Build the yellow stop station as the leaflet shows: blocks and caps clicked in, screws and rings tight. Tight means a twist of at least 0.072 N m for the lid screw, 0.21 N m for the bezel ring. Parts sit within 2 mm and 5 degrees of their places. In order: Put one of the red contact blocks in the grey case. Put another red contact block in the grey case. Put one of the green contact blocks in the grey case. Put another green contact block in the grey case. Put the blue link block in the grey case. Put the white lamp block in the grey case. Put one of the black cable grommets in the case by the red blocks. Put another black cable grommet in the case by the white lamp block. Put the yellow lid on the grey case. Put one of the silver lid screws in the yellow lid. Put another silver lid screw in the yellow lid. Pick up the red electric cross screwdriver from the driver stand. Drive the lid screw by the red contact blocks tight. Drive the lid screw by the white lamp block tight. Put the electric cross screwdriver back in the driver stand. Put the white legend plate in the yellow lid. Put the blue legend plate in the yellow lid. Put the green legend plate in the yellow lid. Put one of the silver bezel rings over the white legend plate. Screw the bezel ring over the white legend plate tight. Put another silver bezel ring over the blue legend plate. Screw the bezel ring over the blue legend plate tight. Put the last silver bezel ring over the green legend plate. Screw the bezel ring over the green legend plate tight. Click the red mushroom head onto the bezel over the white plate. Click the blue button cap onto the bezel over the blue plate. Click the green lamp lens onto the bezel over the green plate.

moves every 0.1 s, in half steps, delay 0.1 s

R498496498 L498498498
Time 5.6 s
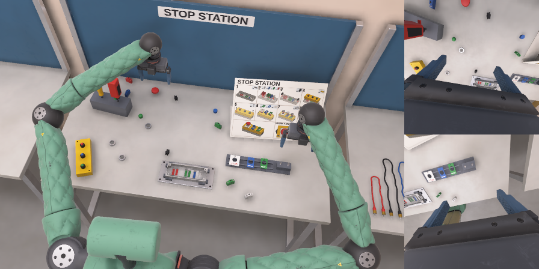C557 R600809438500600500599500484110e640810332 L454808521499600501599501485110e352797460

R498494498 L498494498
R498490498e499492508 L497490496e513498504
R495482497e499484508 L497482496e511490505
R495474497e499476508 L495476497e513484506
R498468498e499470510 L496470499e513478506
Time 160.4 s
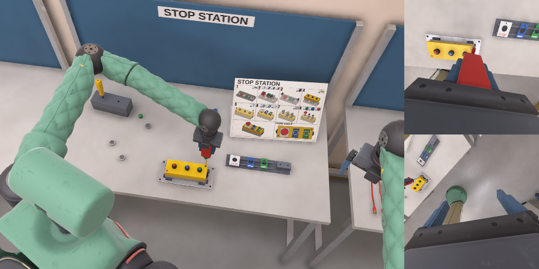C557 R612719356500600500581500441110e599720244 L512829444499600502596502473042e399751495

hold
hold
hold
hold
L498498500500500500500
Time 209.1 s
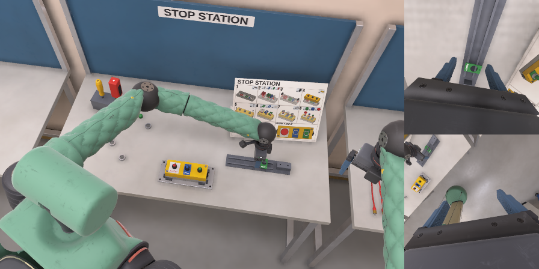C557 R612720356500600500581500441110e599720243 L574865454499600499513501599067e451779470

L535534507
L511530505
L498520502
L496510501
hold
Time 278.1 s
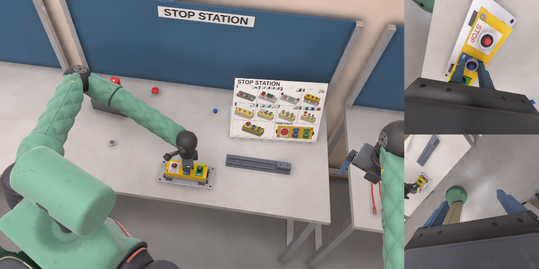C557 R612720356500600500581500441110e599720243 L491861441499600499508501600030e380776494

L498498498500610498500
L498498498500606498500e521468505
L496498501500608500500
L496498501502610500500
L498498500502606500500
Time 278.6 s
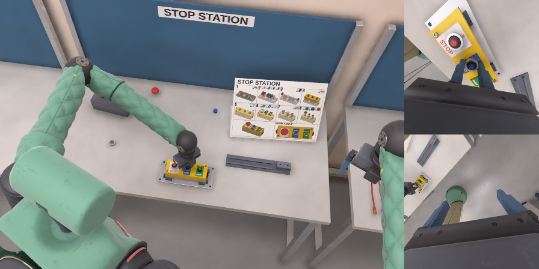C557 R612719356500600500581500441110e599720243 L491861441499600500590501544030e384767496

L498498500500610500500e525470503
L498496500500610500500
L498496500500612498500
L498496500500610498500e520470501
L498496498500610500500
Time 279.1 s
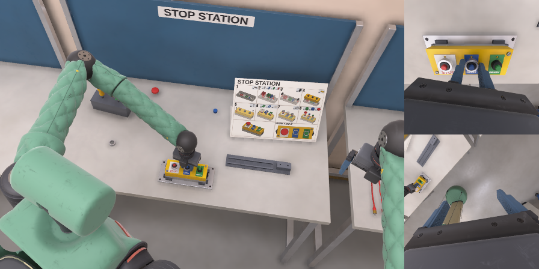C557 R612719356500600500581500441110e599720243 L491861441500600500584500446030e387759496

L498496498502610500500
L496496499500610500500e526472498
L496498499500608500500
L496498501500604500515
L498498500500566500512
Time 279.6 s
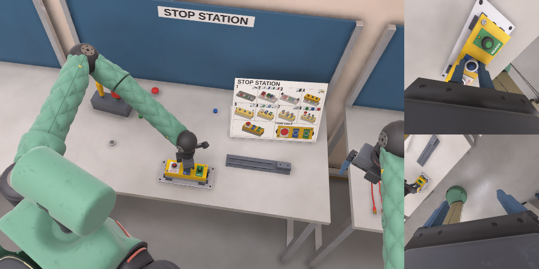C557 R612719356500600500581500441110e599721243 L491861441501600500500500400030e391751497

L498498500502526500500
hold
hold
hold
hold
L496476501e508484499
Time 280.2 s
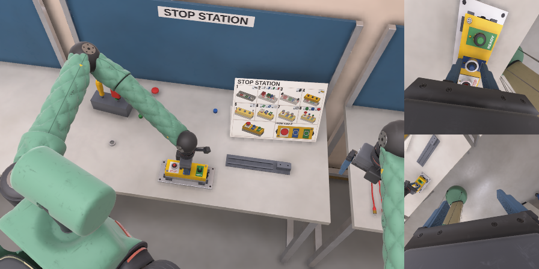C557 R612719356500600500581500441110e599721243 L491861441501600501489501401043e392750496

L494456501500498500500
L477454509500492500500
L454468519500484500504
L430482530500476500500
L413496539498472500500
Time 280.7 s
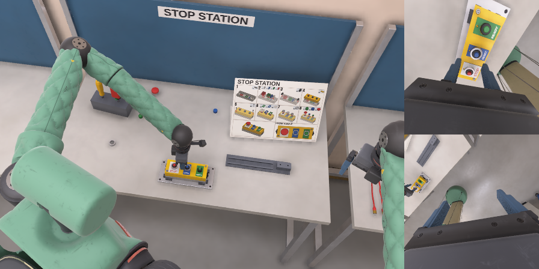C557 R612720356500600500581500441110e599720243 L482853445501600501500501400047e380744497

L407506542498472500500
L405510544500470500500e404506494
Re506502513 L409510541500470500500e406502491
L407512542500470500500e399510486
L407514540500470500500e400512482
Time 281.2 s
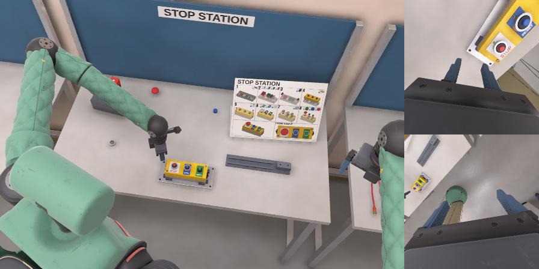C557 R612719356500600500581500441110e599721243 L457855456501600500528500404047e349745495

L402518538500470502500e402510478
L405512540500470502500e403510472
L405512542500470500500e404506467
L405514542500470500500e404512461
L405514542500470500500e398530452
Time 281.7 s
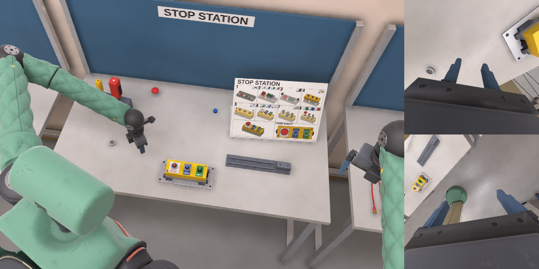C557 R612719356500600500581500441110e599721243 L431860467501600500554500416047e319748484

Re501490510 L405512542500470500500
L405514544500470500500
L407516544502470500500
L411524539502470502500
L428532531500474502500
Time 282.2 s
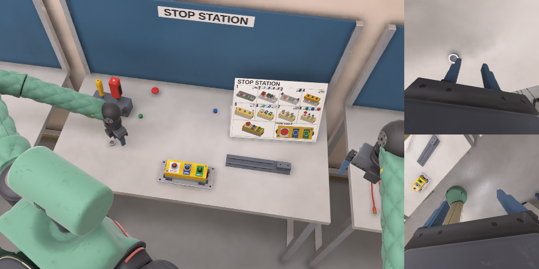C557 R612719356500600500581500441110e599721243 L406865478500600501576500434047e294752469

L449536524500480500500
L473534512500490500500
L490526503
L498516500
L497506496
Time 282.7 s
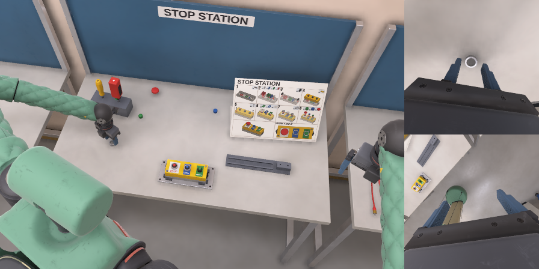C557 R612719356500600500581500441110e599720244 L399874482500600500581500442047e291754467

hold
hold
hold
hold
L500500500
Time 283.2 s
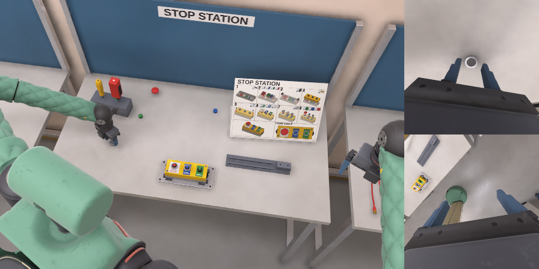C557 R612719356500600500581500441110e599720243 L399874481500600500581500442047e291754467

hold
hold
L500498498
hold
L500498498
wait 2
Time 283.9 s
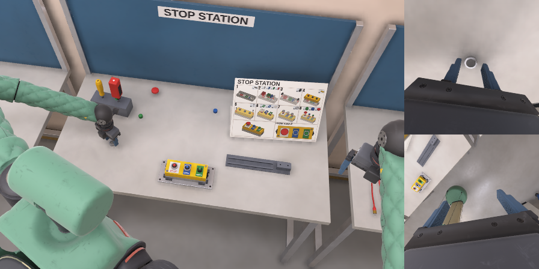C557 R612719356500600500581500441110e599720243 L399874482500600500581500441047e292754467

L498506498
L496514499
L496516499
L498514500
L500508500
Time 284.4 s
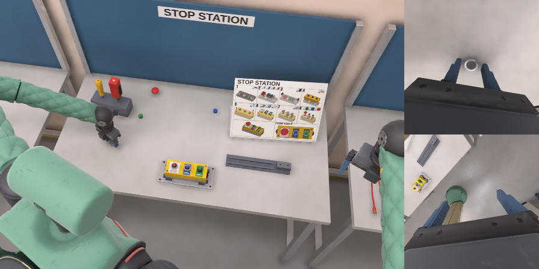C557 R612719356500600500581500441110e599720243 L399878482500600500581500441047e293755468

L498504498500500500473
hold
hold
hold
L500496498
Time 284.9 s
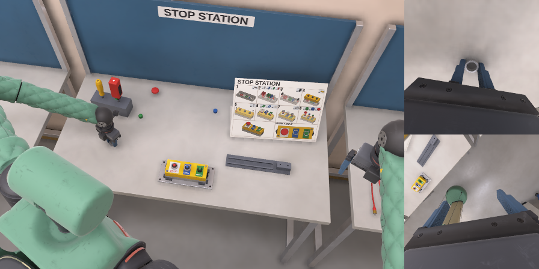C557 R612719356500600500581500441110e599720243 L399878482500600500581500441029e293755468

L500488498
L502474498500494500500
L517462490500470500500e509490509
L538456480500446500500e525490521
L559460473500426500500e545496534
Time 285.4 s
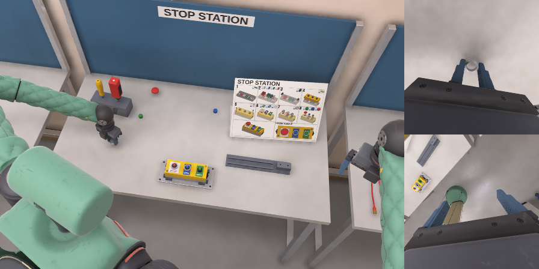C557 R612719356500600500581500441110e599720243 L403871480500600501592500460029e294754469

L570468470500416500500
L576474467500414500500
L578478467500412500500
L576480467500412500500e577514543
L578480465500410498500e581510543
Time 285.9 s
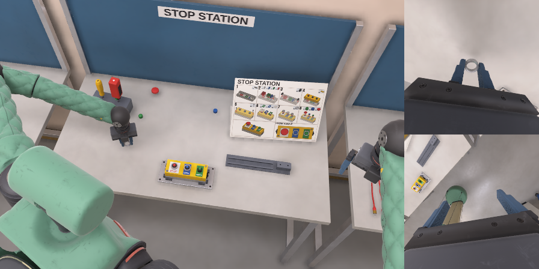C557 R612720356500600500581500441110e599720243 L424865471499600500591501540029e310756480

L576480465500412498500
L576482465500410498500
L574484467500408500500
L576482467500406500500e587524530
L578482467500408500500e587522528
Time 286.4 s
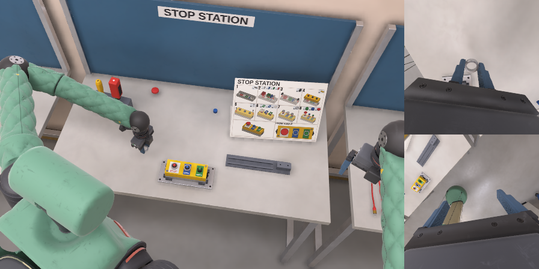C557 R612719356500600500581500441110e599721243 L446860463499600500529501596029e330761488

L580480464500406498500e590524523
L580480464500406498500e590528519
L580480466500404498500e591526517
L576482467500404500500e591530513
L578480465500402500500e594532509
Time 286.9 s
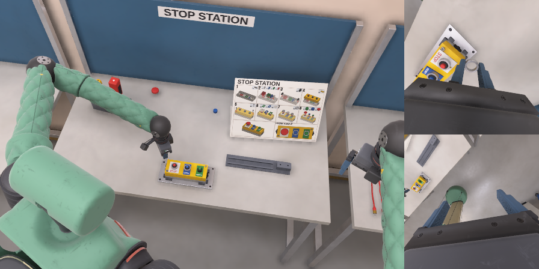C557 R612720356500600500581500441110e599720243 L468856454500600499444501583029e353768494

L581480462500400500500e598532506
L582482464500402500500e595534502
L586480463500398498500e597534498
L588482465500398498500e598534494
L586488463500400500500
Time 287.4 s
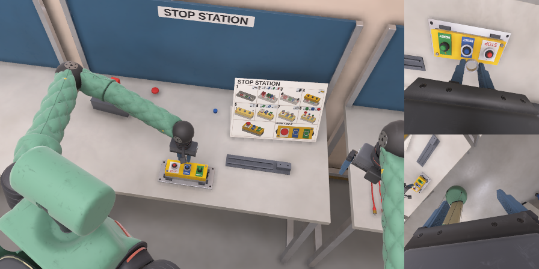C557 R612719356500600500581500441110e599720243 L492851445501600499400501503029e377776494

L572500467500408500500
L549516477500424500500
L527522488500452498500
L508518497502482498500
L498512500
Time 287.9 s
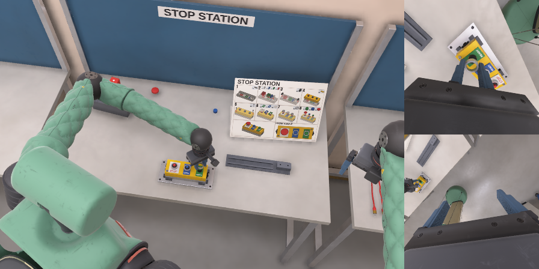C557 R612720356500600500581500441110e599720243 L505855439501600500415501448029e390785491

L496508499
L496504499500500500500
L498502498
hold
hold
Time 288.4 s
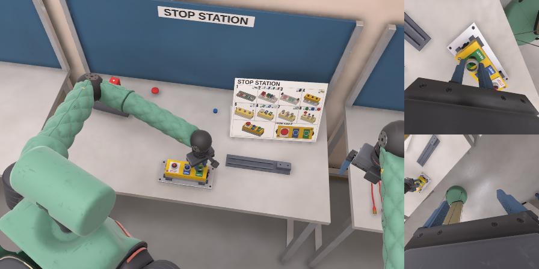C557 R612720356500600500581500441110e599720243 L505857439501600500415501448029e390786491

L496498501
hold
hold
hold
L496496499
L494494499
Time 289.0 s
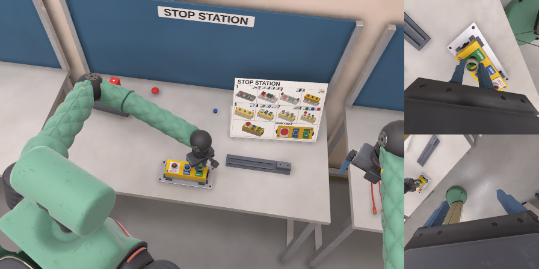C557 R612719356500600500581500441110e599720243 L505857439501600500415501448029e390786491

hold
hold
L495508497e508502499
L493518497e508506497
L494514499
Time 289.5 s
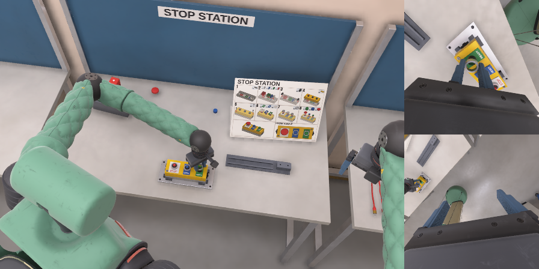C557 R612719356500600500581500441110e599720243 L504858439501600500415501448029e390786491

L496506499
L496500499
L494500499
L496500499
L497502496
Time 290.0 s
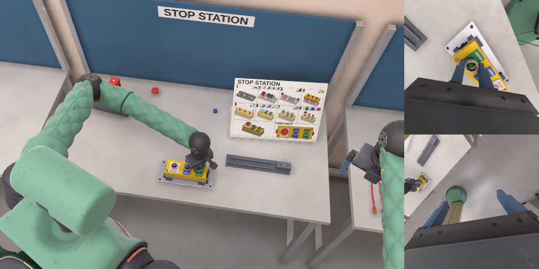C557 R612719356500600500581500441110e599720243 L504859439501600500415501448029e389787491

L500504498
L498506498
L498508498
L498512498
hold
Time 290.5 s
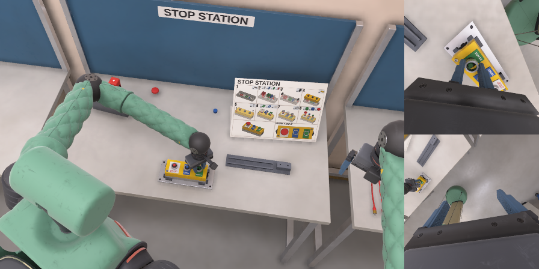C557 R612719356500600500581500441110e599720243 L504860439501600500415501448029e390787490

hold
L498500498
L498492498
L500490498
L498490498
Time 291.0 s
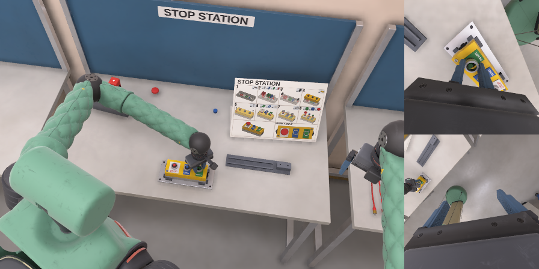C557 R613720356500600500581500441110e599720243 L504859439501600500415501448029e390787491

hold
hold
hold
hold
L500500500
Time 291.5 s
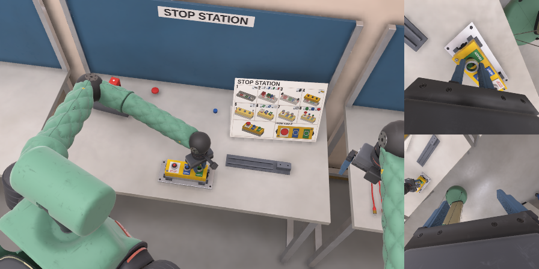C557 R612719356500600500581500441110e599720243 L504858439501600500415501448029e390787491

L500504502
L496504503
hold
L496498499
L495500497
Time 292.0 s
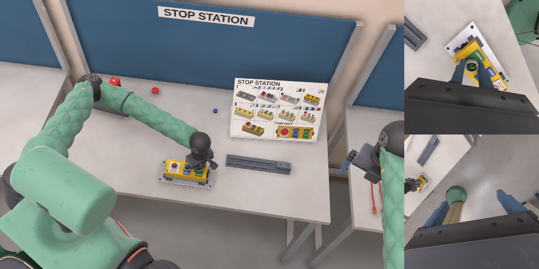C557 R612719356500600500581500441110e599720243 L504860439501600500415501448029e390787490

L497500496
L500500498
L500500502
L501500504
L496498503
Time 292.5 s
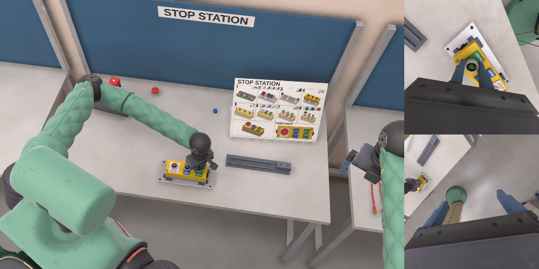C557 R612719356500600500581500441110e599720243 L504860439501600500415501448029e390788490

L494500501
L494502499
L495504497
L496504499
L496504501
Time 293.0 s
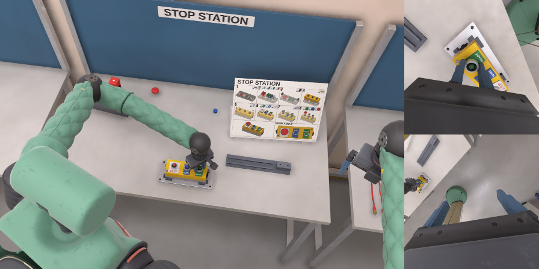C557 R612719356500600500581500441110e599720243 L504861439501600500415501448029e390788490

hold
hold
L494500501500546500500e515482504
L494500501500592500500
L496500501500608500500
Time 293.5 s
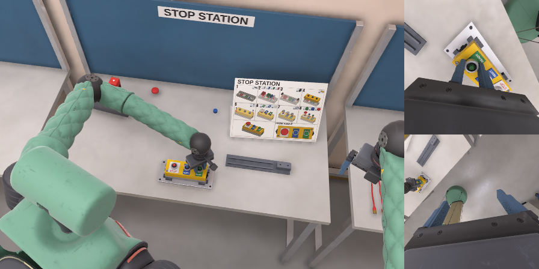C557 R612719356500600500581500441110e599720243 L504861439501600499405501469029e391785491

L496498501502610500500e521466507
L496498501502610500500
L496498501500610500500
L496498501500610500500e519466505
L496498501500612500500
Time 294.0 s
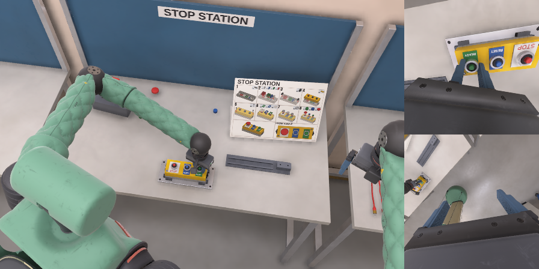C557 R612719356500600500581500441110e599720243 L504861439500600499425501566029e394775493

L496498501500610500500
L496498501500610500500e521470503
L496498501500610500500
L496498501500610498500
L498498500500608498500e524472499
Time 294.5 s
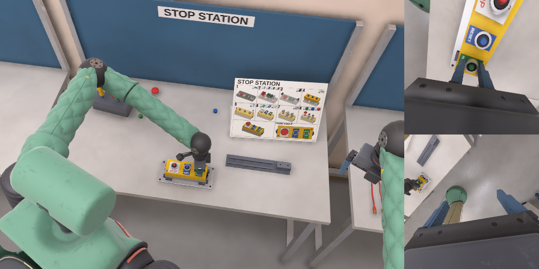C557 R612720356500600500581500441110e599720243 L504861439499600499520501598029e397767494

L498498500500610500500
L498498500500610500500
L496498499500610500500e522476499
L496498499500610500500
L496498499500610500500
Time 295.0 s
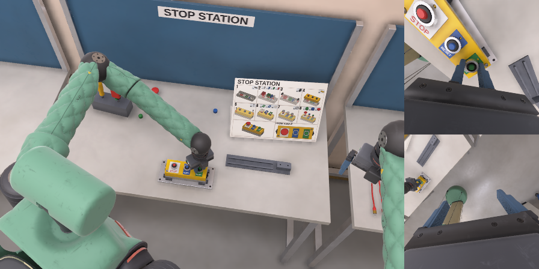C557 R612720356500600500581500441110e599720243 L504861439499600500595501533029e401758495

L496498499500612500500e526474496
L496498499500612500500
L496498499500610500500
L496496499500612500500e518480497
L496496499500608500500
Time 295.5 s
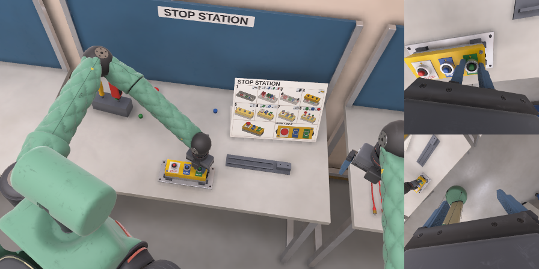C557 R612719356500600500581500441110e599720243 L504861439500600501575501434029e405751494

L496496499500608500500e523480495
L496496499500610500500
L494496499500604500514
Re504500512 L494496499500562500513e516490496
L494498501500524500500
